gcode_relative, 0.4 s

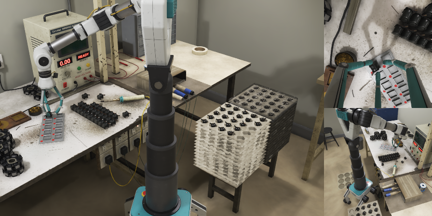R 592 -159 796, 0 1 -100, -76 65 1, 38, tips 0 -26 199, 21 12 200, -22 13 199. Base. Camera -202 1388 1785, 12 -85 -51, -99 -14 0

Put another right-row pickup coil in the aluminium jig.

G91 G1 X-29.6 Y-37.7 Z19.7 A0.0 B-0.1 C22.6 S28.5
M100 (thumb) 0.0 4.1 -1.4
M100 (index) -4.8 -2.3 -0.8
M100 (middle) 5.1 -2.4 -0.6
